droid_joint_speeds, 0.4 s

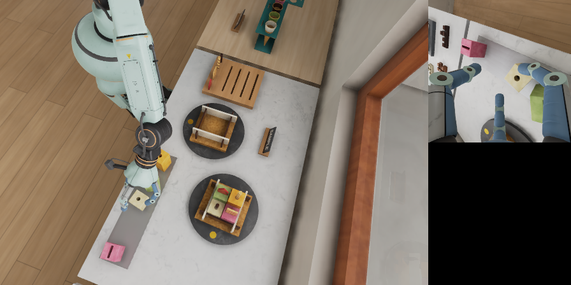R joints 50 44 87 -52 30 -85, 322 -589 928, -11 -60 -79, 15 78 -61, 68, tips 0 -42 147, 36 21 147, -36 21 147. Torso joints 281. Base. Camera 556 -676 1734, -8 40 -91, 94 34 7

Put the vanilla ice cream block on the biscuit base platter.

[0.00, 0.14, 0.03, -0.28, -0.12, 0.29, 0.52, 0.000, 0.000, 0.000, 0.000, 0.000, 0.000, 0.000, 0.000, 0.000, 0.000, 0.000, 0.000, 0.000]
